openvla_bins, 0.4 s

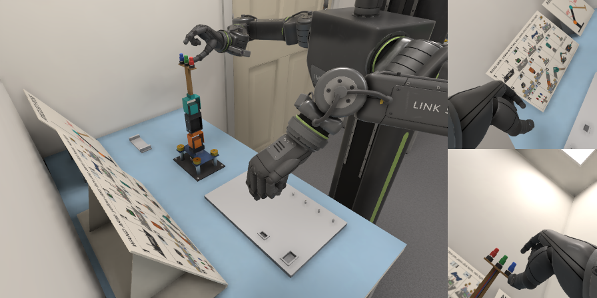R -89 -270 748, -63 71 -32, -30 -59 -75, 29, tips 13 11 105, 12 68 106, 6 37 62, -8 34 55, -18 33 50. L 76 76 483, 4 82 57, 96 -20 21, 14, tips 13 -21 105, 13 -58 105, 6 -36 62, -8 -34 56, -18 -33 50. Base. Camera 557, -4 -82 -57

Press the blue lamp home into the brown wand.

130 132 132 97 122 168 91 128 128 128 128 128 128 128 128 128 128 128 128 128 128 128 128 128 128 128 128 128 43 128 128 128 128 128 128 128 128 128 128 128 128 128 128 128 128 128 128
